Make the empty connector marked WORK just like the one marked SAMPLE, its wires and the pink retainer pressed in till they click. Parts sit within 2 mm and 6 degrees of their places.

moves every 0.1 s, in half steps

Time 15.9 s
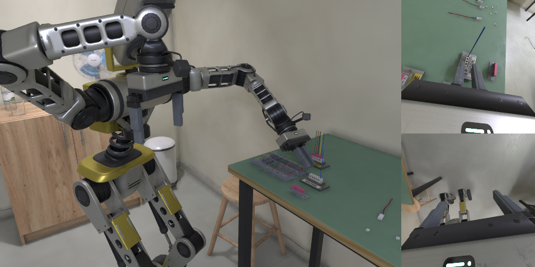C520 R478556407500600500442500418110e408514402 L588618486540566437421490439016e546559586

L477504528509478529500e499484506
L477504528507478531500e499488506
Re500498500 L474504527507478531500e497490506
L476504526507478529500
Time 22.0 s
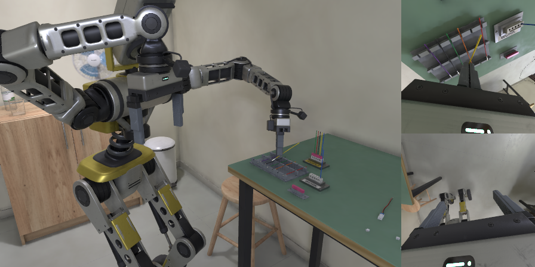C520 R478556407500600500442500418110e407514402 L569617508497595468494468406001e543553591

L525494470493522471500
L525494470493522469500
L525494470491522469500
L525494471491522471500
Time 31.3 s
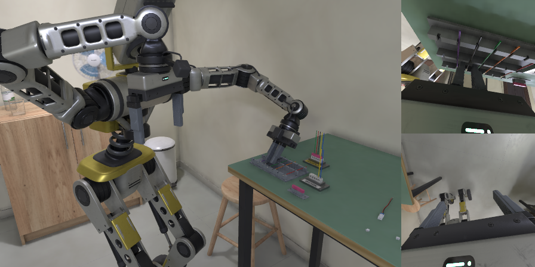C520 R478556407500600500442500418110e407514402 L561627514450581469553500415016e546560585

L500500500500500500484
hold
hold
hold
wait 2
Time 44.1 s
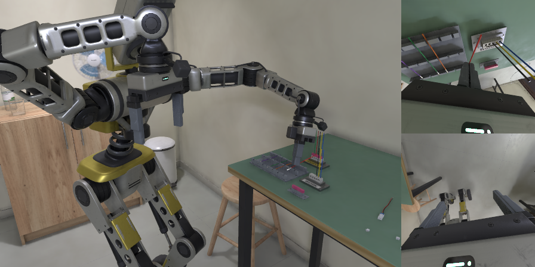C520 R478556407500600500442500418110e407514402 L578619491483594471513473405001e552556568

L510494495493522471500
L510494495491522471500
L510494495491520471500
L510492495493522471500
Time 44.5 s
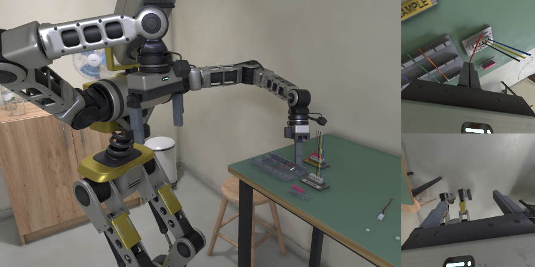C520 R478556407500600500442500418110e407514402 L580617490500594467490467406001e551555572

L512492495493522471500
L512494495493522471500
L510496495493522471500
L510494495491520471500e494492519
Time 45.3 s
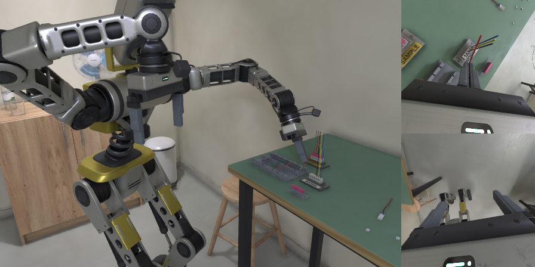C520 R478556407500600500442500418110e407514402 L585614487528584453446473420001e548554580

L512494495491522471500
L512494495493522471500
L511494493493522471500
L511492493493522471500
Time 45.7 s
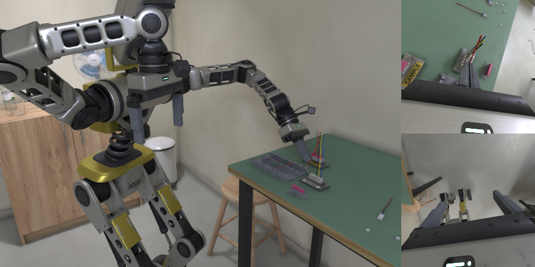C520 R478556407500600500442500418110e407514402 L588613486537574443429483432001e547556584

L511494493491520471500
L511498491491520471500
L513506489493520472500
L513512487494516476500
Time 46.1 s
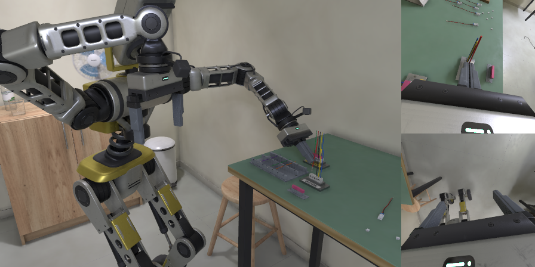C520 R478556407500600500442500418110e407514402 L590613484542562434417497444001e546558586

L509512489497510486500
L504506496497504494500
L502504500500502498500
hold
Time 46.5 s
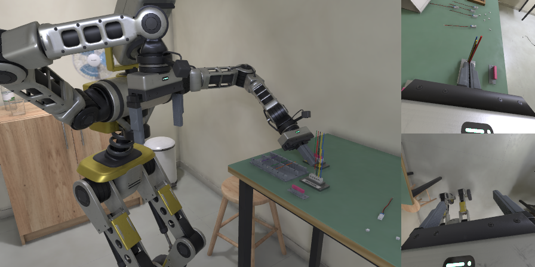C520 R478556407500600500442500418110e407514402 L591615483542559431415500447001e546560586

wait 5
L500502498
L500506498
L500512500
L500516500
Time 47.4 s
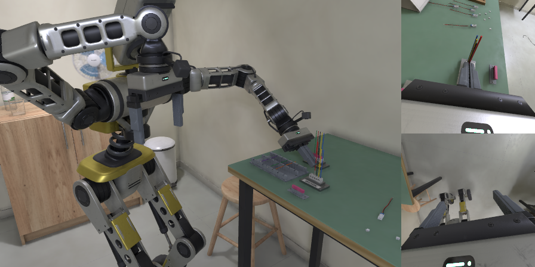C520 R478556407500600500442500418110e407514402 L591616483543559431415500447001e546560585

L500512500
hold
hold
L500508500
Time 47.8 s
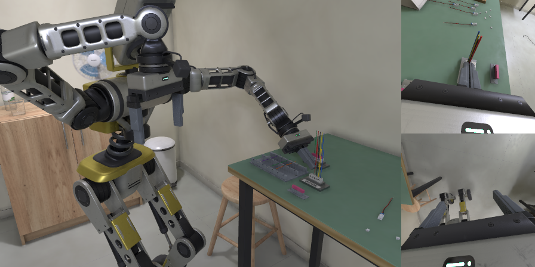C520 R478556407500600500442500418110e407514402 L591617483542559431415500447001e546561585

L500518500
L500522500
L500520500
L500522500500500500500
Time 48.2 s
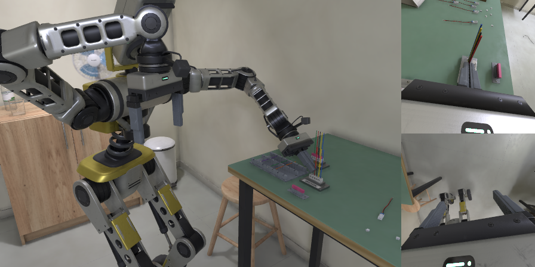C520 R478556407500600500442500418110e407514402 L591620483543558431415500447001e546563585

L500526500
hold
hold
L500514502
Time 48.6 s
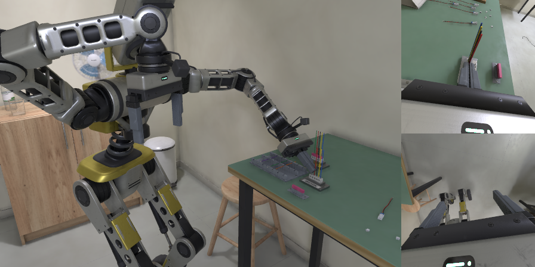C520 R478556407500600500442500418110e407514402 L591620483543557430415500447001e546564585

L500506502504500504515
L498504500
hold
L500498500
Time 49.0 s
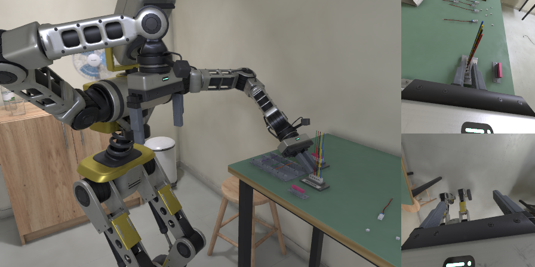C520 R478556407500600500442500418110e407514402 L591621483543559431415500448016e546564585

L498496504
L490488517501496506500
L479480532503490512500
L477486532506484520500
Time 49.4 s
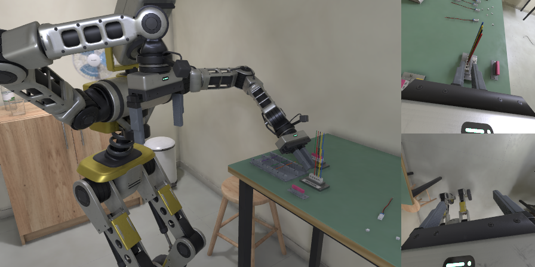C520 R478556407500600500442500418110e407514402 L589618486542561433417497444016e545561588

L478496522507480528500
L481502516507480531500e502480500
L483504516509478529500
L483504516509478529500
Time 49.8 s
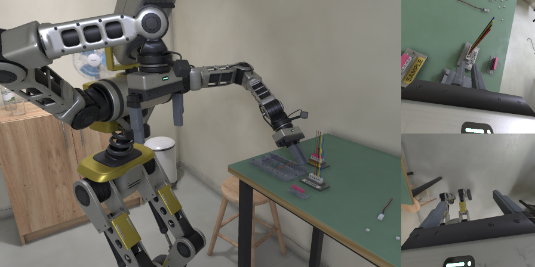C520 R478556407500600500442500418110e407514402 L585618491538573443429483432016e545558589

L483504514507478529500
L485504513507478529500
L485504513509478531500
L485502513509478531500
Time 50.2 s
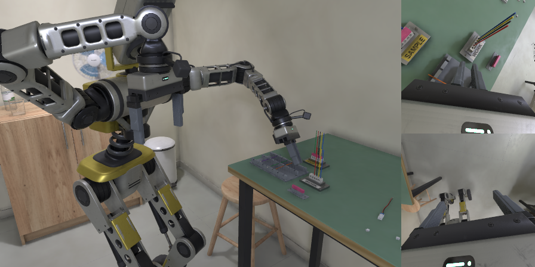C520 R478556407500600500442500418110e407514402 L581619494528584453447473420016e545557587

L485502513507478529500
L483504514507478529500
L483504514507480529500
L485504513507480529500
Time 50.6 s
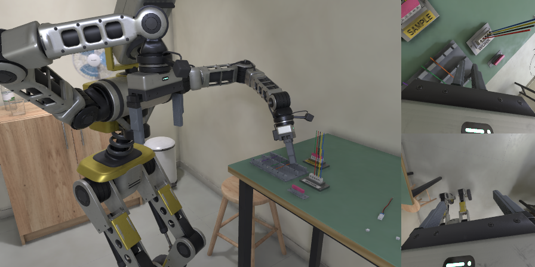C520 R478556407500600500442500418110e407514402 L577620497515591461467467411016e546556586

L485504515509478529500
L485504515509478529500
L485502513507478529500
L485502513507478531500
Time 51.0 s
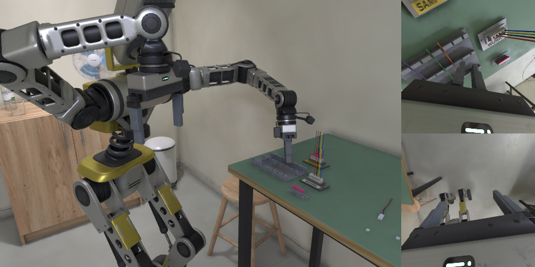C520 R478556407500600500442500418110e407514402 L574620500500594467490467406016e547556584

L485504513509478531500
L485504513509478529500
Re498500500 L485504513507478529500e503496492
L487502513507478529500
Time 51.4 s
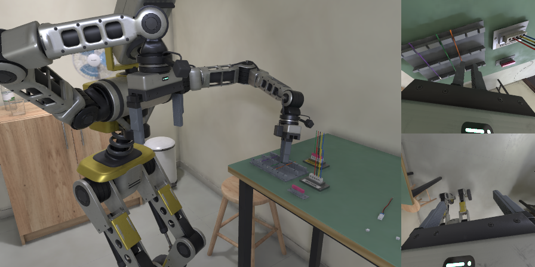C520 R478556407500600500442500418110e407514402 L571621503483594471514473405016e548556582

L487502513507480529500
L485504513507480529500
L485504513509478529500
L487502513509478529500
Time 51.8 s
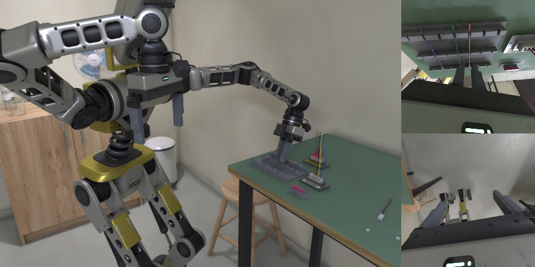C520 R478556407500600500442500418110e407514402 L568622506467590472534484407016e548557581

L487502513507478529500
L487504513507480529500
L489504511506482526500
L493502507503488516500
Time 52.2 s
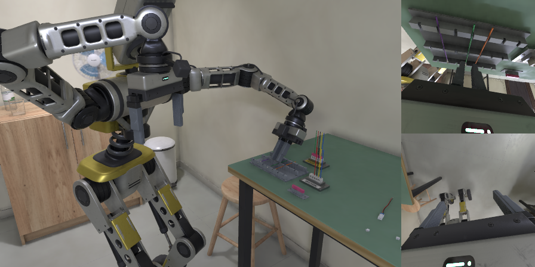C520 R478556407500600500442500418110e407514402 L565622508453583470550497413016e548559581

L496500504503494508500
L498500502
L500500500500500502500
hold
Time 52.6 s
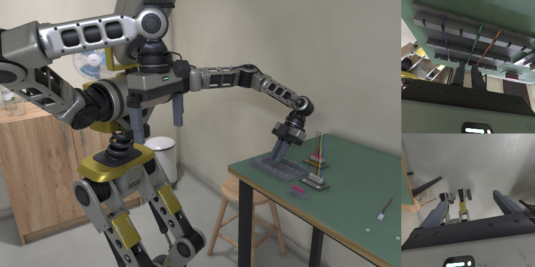C520 R478556407500600500442500418110e407514402 L564622509450581470552500415016e548559581

L500500500
hold
hold
hold
L500512500500498500500
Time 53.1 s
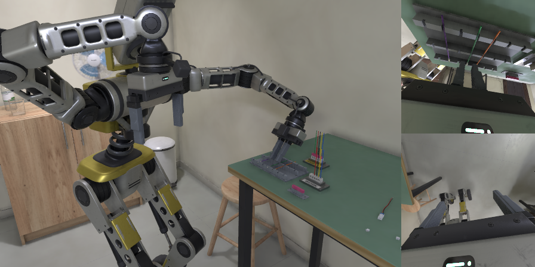C520 R478556407500600500442500418110e407514402 L564622509450581469552500415016e548559581

L498522500
L498522500
L500516500
L500508500
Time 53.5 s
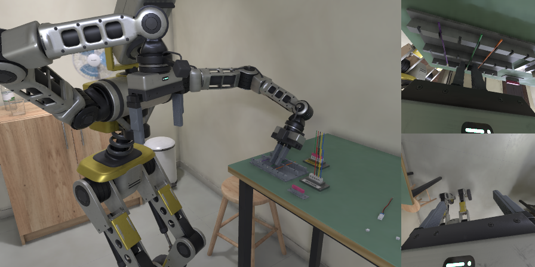C520 R478556407500600500442500418110e407514402 L564626509450581469553500415016e548561580

hold
hold
L500500500500500500484
hold
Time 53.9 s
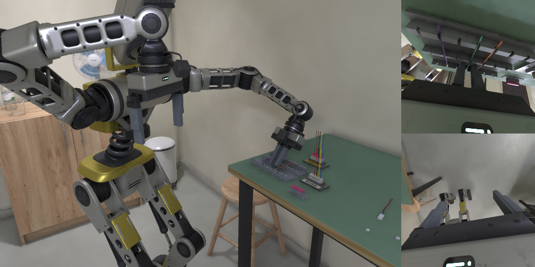C520 R478556407500600500442500418110e407514402 L564627509450581469553500415001e548561580

hold
hold
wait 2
L502482498497506490500
L504464498494514482500
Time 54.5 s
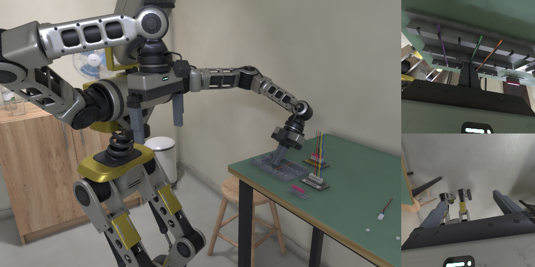C520 R478556407500600500442500418110e407514402 L564625509452582469551498414001e548560581

L507466493494518476500
L511480489493520472500
L515488487493522471500
L515492485493522471500
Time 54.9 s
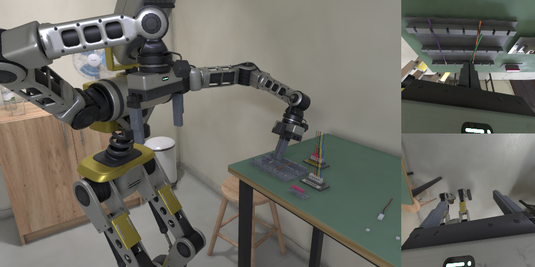C520 R478556407500600500442500418110e407514402 L567620507465589471536485408001e548557582

L515494485493522471500e498488502
L515494485491522469500e498486502
L517494486491522469500
L517494486493520471500
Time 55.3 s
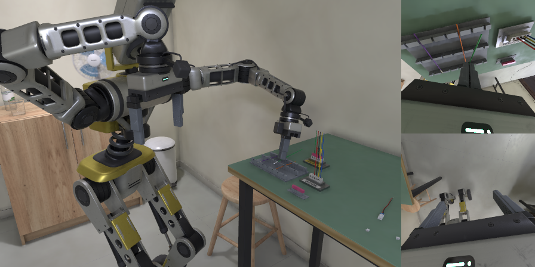C520 R478556407500600500442500418110e407514402 L570619504481594471515473405001e547555583

L517492484493520471500
L515494485493522471500
L515494485491522471500
L517494484491522471500
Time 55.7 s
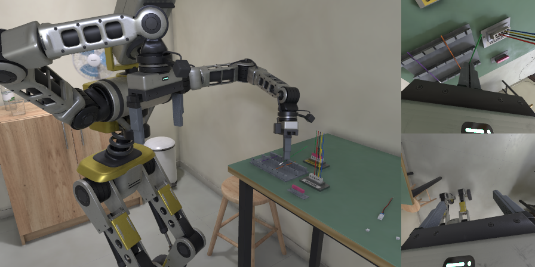C520 R478556407500600500442500418110e407514402 L573617500498595468493467406001e547555584

L517494486493522471500
L517494484493522471500
L517494484493520471500
L517494484491520471500
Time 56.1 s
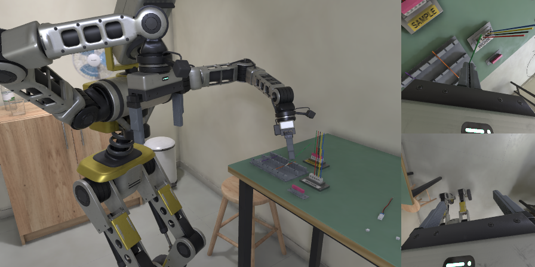C520 R478556407500600500442500418110e407514402 L577616497513592462470467410001e546555585

L517494484491522471500
L517494486493522471500
L517494486493522471500
L517494484493522471500
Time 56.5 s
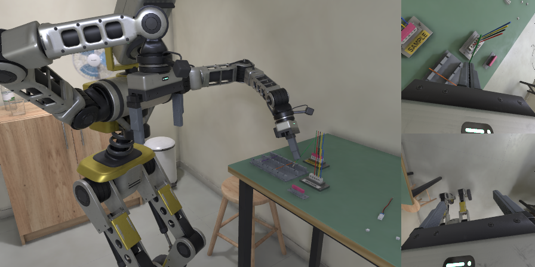C520 R478556407500600500442500418110e407514402 L581614494526585454449471419001e546556587

L517494484491520471500
L519494484491520469500
L519494484493522469500
L516492482493522471500e500500504
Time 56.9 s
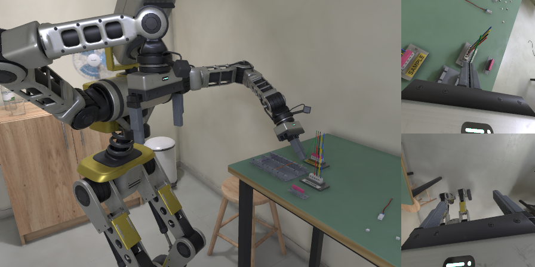C520 R478556407500600500442500418110e407514402 L585613490536575444431482430001e545557589

L516494482491522471500
L518496482491522471500
L518506482494518474500
L514512483494516478500
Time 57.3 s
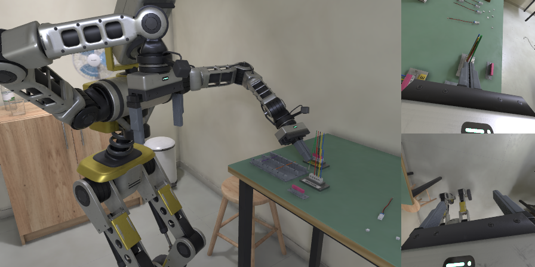C520 R478556407500600500442500418110e407514402 L589613486542563434418495443001e545559588

L509512487497510484500
L504508496499504492500
L502502500
L502500500
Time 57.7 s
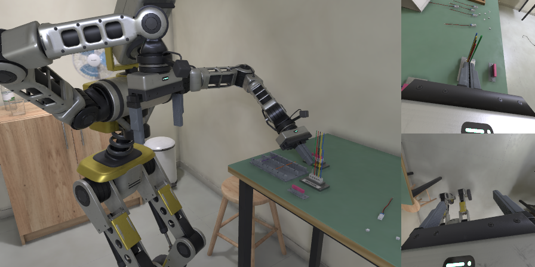C520 R478556407500600500442500418110e407514402 L590615485543559431415500447001e545560588

hold
hold
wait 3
L500504500500502500500
L500506500
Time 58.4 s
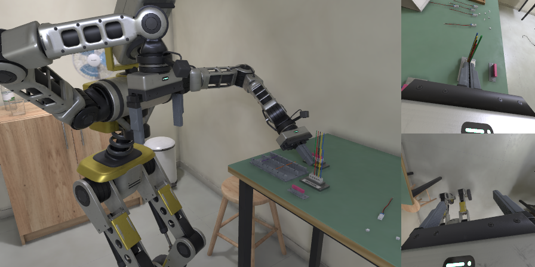C520 R478556407500600500442500418110e407514402 L590615485542559431415500448001e545560588

L500512500
L500516500
L500512500
hold
